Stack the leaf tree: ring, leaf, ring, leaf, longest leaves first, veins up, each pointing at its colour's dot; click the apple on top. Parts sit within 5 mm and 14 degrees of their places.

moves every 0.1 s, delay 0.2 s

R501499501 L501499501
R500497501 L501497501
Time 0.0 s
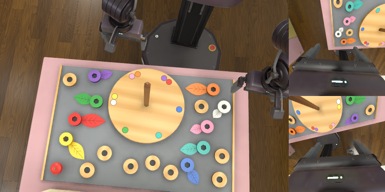C576 R487702343500600500402500522110e454619412 L584698300500600500402500522110e643620348

R500490501e501491498 L500491501e498491499
R501482501e501482498 L500482501e498483498
R501476501e501477498 L501476502e498478499
R501475502e502478499 L501475502e498478500
R501477501e501479498 L501477501e498480499
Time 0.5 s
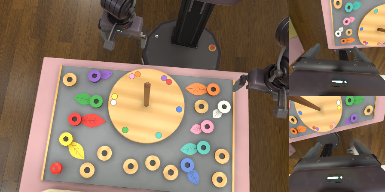C576 R487695343500600500402500522110e454612412 L584691300500600500402500522110e643613348

R500480501e501480497 L500480501e498481498
R500481501e501480497 L500481501e498481498
R500484501e500481497 L501484501e499482497
R501491501e499487496 L501492501e499488497
hold
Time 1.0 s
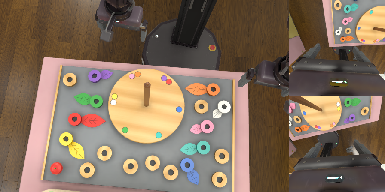C576 R487684343500600500402500522110e454601412 L584680300500600500402500522110e643602348

hold
hold
hold
hold
B504494504
B513483513
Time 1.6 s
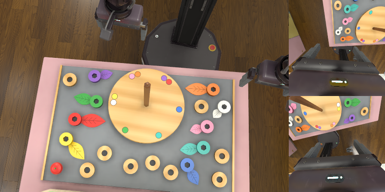C576 R487684343500600500402500522110e454600412 L584680300500600500402500522110e643601348

B521472521
B524469523
B520473518
B511485510
L507497506
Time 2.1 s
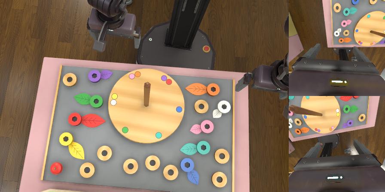C576 R478684332500600500401500516110e441600397 L578680295500600501401500516110e632601346

hold
hold
hold
hold
hold
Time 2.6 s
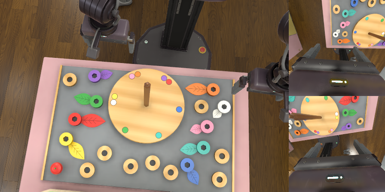C576 R479683332499600500401499515110e440600397 L580679296499600500401499515110e633601347

hold
hold
hold
R499502502499499501463 L503503504499501501460
R491507500498497501500 L501510504498503501460
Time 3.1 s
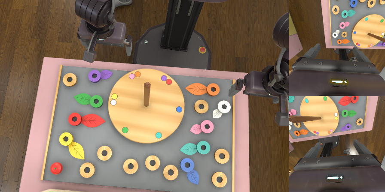C576 R477684331500600500401500515110e440600397 L577680295500600500401500515110e632601346

R476511500496492500500 L500522508495509501460
R462512501492486500500 L500532514492515502500
R454509503489482500500e478524535 L499535519490518503500e529523500
R453505505488480500500e481525541 L500535519489520504474e531528500
R455506504488479500500e480535539 L501534517489520505500e532534500
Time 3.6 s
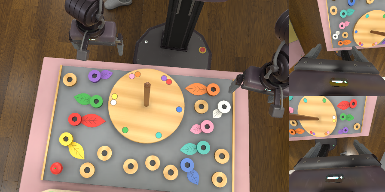C576 R465689330501600491400501499109e431609407 L578691299497600492405500531087e643608347

R458511502488479499500e480543534 L501533516490520506500e533541502
R464519501490481498500e486540528 L501531514491518506500e531543504
R470525502491483497500e493530524 L501528513492516506500e528541509
R473530503491483497500e499516520 L501528514493516507500e526543515
R473538503490481496500 L501532517493518508500e528551522
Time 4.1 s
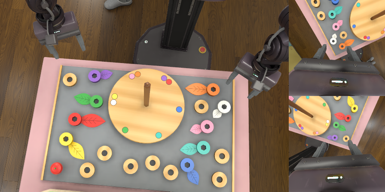C576 R442696331512595473408501462073e423629426 L577709307481595477423500563069e660630349

R473546504490480495500 L503537518492520509500e528553534
R476551504490479493500 L503539518492521510500e525544543
R479554503491478492500 L501539518493521510500e517532542
R482555502492479492500 L499538515495521511500
R486554501493480491500 L498537512495521511500
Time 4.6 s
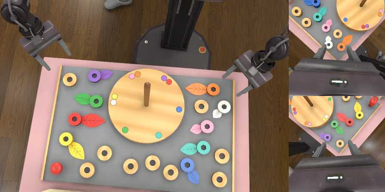C576 R428720333535587465428500430073e421635426 L578729316457587475450500587069e674654368

R492548500494481492500 L498533509496518510500
R497541500495484493500 L498528507497515508500
R501530500496489495500e498532486 L498521504498512506500e496504487
R503519501498493497500e500520481 L498514502499508505500
R503512500498494498500e502528485 L499509503
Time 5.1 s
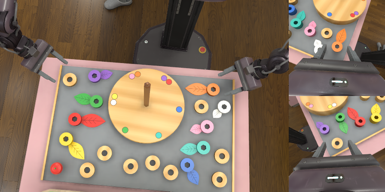C576 R423747333559575471456501410073e416658413 L576747321436576488481500598069e674657369

R504509500e502526489 L500504502500502501500
R502507504500498499500
hold
hold
hold
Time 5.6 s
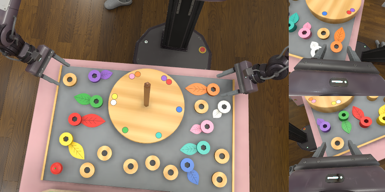C576 R423751332563573474462500408073e416665409 L576750322433574491487500599069e673658367

hold
hold
R501498501
L501499501
hold
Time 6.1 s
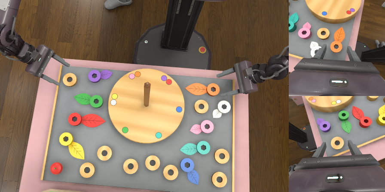C576 R423751332563573474462500408073e416665409 L576750322433574491487500599069e673658367

hold
L498499497499500501504
L495498492499498501500
L488495483500495500500
L482493474500493500500
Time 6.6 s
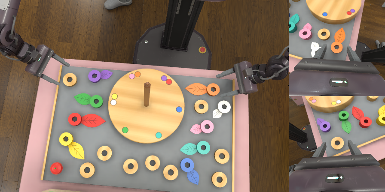C576 R423751332563573474462500408073e416665409 L575750320432573490486500599069e673659365

R501499501 L479493470500493500500
L480496472500492500500
L484502480500493500500
L490508490500495500500
L495507495499497501500
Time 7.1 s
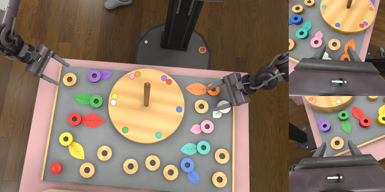C576 R423751332563573474462500408073e416665409 L564748306435574482473500596073e667660352

L499504499
hold
hold
hold
L498505500
L495511499
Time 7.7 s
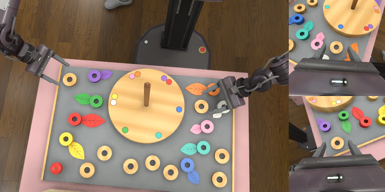C576 R423751333563573474462500408073e416665409 L562751304435573480471500596073e665661350

L493517498
L491519497
R502499501 L493517499
L496512499500499500460
L499506500500499500460
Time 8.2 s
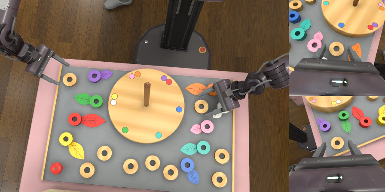C576 R423751332563573474462500408073e416665409 L558758303435573480471500596073e661665344

L500502501500500500460
L501501501
L501500501500500500460
L501500501500500500490
L501500501500500500490
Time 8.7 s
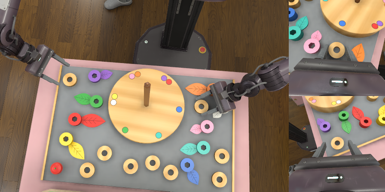C576 R423751333563573474462500408073e416665409 L558761303435573479470500595054e660667343

L501500501500500500490
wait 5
R502498497500502500495 L501495501
R504496491500504500500 L501488501
R507494482500510501500 L498472500
R509492473500516501500 L494457500e507483505
R510490467500520500500 L490446501e504479502
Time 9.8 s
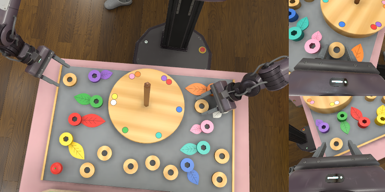C576 R424750329561574471457500410072e416664410 L558758303435573480470500595054e661664344

R511490465499522500500 L486442502500501500500
R511490463499523500500 L482442501
R511489462499523500500 L479442501
R511492463499522500500 L477443501500501500500e488479486
R509495466500522500500 L475443501e484475483
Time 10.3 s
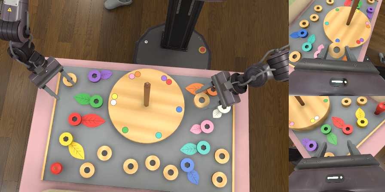C576 R429745310545574450426500433068e416660412 L550728303435573480471500596054e662654344

R507502473500520500500 L474444502
R506510482499517500500 L473445502500501500500
R504512489499513500500 L470446502
R502510494500509500500 L467448502e470471481
R502506497500505500500 L462454502e464471480
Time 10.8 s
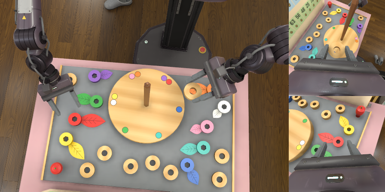C576 R433747295525573437407500464068e417669410 L535697303435573480472501596054e651641335

R501503500500502501500 L457462502500501501500e459476480
R501501501 L455477502e457482481
L458490502
L467497502500500500500
L478500502
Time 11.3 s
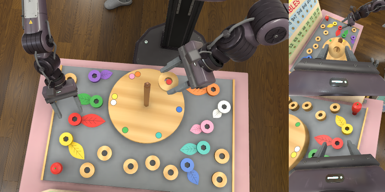C576 R433750293520574435405500470068e417671409 L512678304435573481473500596054e630628325

L489500501
L497500501
L500499501
L501499501
hold
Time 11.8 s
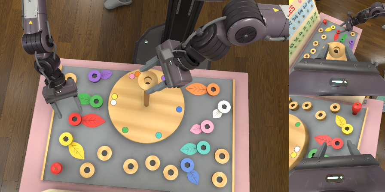C576 R433750293520574435405500470068e417671409 L503678304435574481473500596054e623628322

hold
R502505498 L501501501
R503511495 L501503501
R504516493 L502507500
R504517491 L502509500
R503516493 L501511501
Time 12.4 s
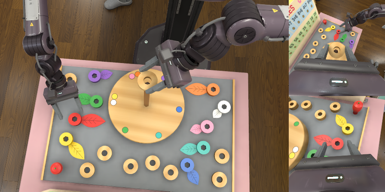C576 R434753292520574435405500470068e418676407 L503679304435574481473500596054e623629322

R502511496500501500460 L501513502
R501506499500501500460 L501514502e499505498
R501502500500500500460 L502516501e499506498
R501500501 L502522501e499511496
L502528501e498515495
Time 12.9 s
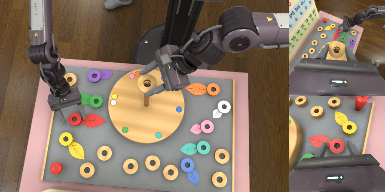C576 R435760288520574435404500471068e420681404 L503686304435573481473500596054e623632321

R501499501500500500460 L501535501e497518494
R501499501500500500490 L501541501e497521494
R500499501499500500490 L501546501e497523494
R501499501499500500490 L501549501e495526494
L502550500e495527495
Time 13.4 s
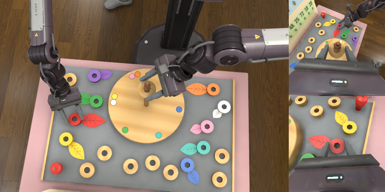C576 R435760288520574435405500470049e420681404 L503706304435574482473500596054e622642318

L502550501e494527496
L501549501
L501548501
L502544501
L502538501e492522500
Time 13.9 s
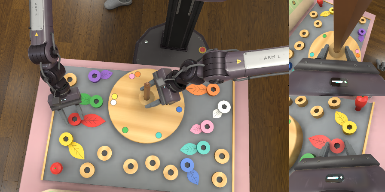C576 R435760289520573435405500470049e420681405 L503733304435574482473500596054e619657316

L501530501e491516500
L501522501e494511500
L501514501
L501509501500500500514
L501505501
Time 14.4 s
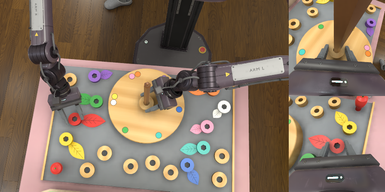C576 R435760289520573435405500470049e420681404 L503751304435574482473500596054e616666316

L502502501
hold
hold
L501499500
hold
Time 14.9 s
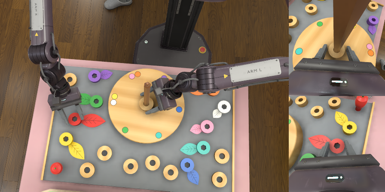C576 R435760289520573435405500470049e420681404 L503753304435574482473500596068e616667316

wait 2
R501495501 L505498502
R501488501500498500500 L512495504
R502472501500493501500 L526490508500501500500
R505457502500489501500 L541487512500502500500e538485509
R508446503500484500500 L552486515500503501500e547484516
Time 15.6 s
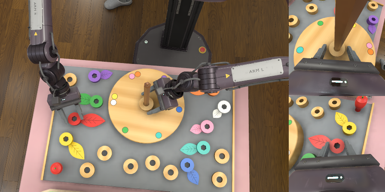C576 R435757289522573436405500468049e419678405 L506752305435574482473500596068e622665318

R510442503500480500500 L557487516500504501500e553484523
R512441504501478500500 L559489516500504500500
R513441504501478500500 L559491515500504500500
R516442504500478499500 L559493515500505500500e552498547
R519443505500479499500 L560494515500505500500
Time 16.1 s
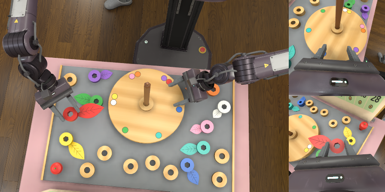C576 R439728290541574447421499438049e417671400 L535745313433573486479500598068e651657333

R521446506500481500500e503488469 L557495514500504500500
R521451506500484500500e502478474 L552495512500504500500e532502552
R523454506500486500500e501472479 L546500510
R528456506500488500500e501467486 L541507508
R533458507500490500500e502469490 L531512506500501499500
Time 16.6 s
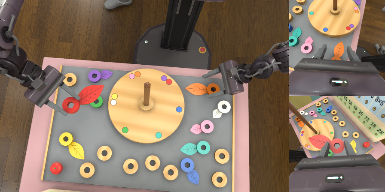C576 R449699292557573464447500415049e418662388 L565742319432573490486500599068e672657363

R540461509500491500500e502476491 L516517504
R547467510500492500500e503480492 L504517501
R552476511500493500500e502481496 L499511500
R555485512500495500500e501485498 L500505500
R557492514500496499500e502493495 L500501502
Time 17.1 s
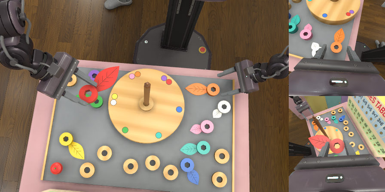C576 R470679296562574475463500407049e419648385 L576750321433574491488500599068e673658367

R555497513500497499500e502498491 L500499502
R548500511
R540501508
R529502506499499499500
R519501505
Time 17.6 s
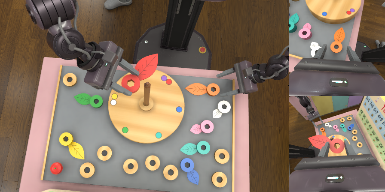C576 R499677302564574479468500405049e420646381 L576750321433574491487500599068e673658366

R509500504500500500500
R504499503
hold
hold
hold
